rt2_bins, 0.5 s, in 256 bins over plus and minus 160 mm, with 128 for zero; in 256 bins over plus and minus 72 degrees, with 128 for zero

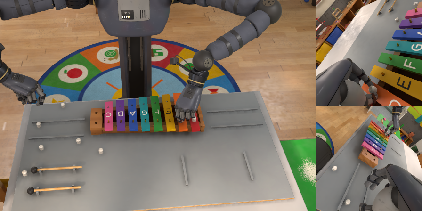R 465 -375 140, 0 0 -100, 6 100 0, 35, tips 15 22 124, 24 72 125, 6 72 125, -10 41 66, -22 39 60. L 522 155 77, 0 0 -100, -84 55 0, 4, tips 15 -33 125, 16 -58 126, 7 -45 63, -10 -43 56, -22 -42 51. Camera 1476 -10 1104, -70 6 -71, 7 100 1

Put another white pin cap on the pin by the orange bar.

0 128 128 128 128 128 128 161 128 128 128 128 128 128 128 128 128 128 128 128 128 128 128 128 128 128 128 128 128 215 128 135 128 127 120 128 128 130 131 128 131 130 128 130 130
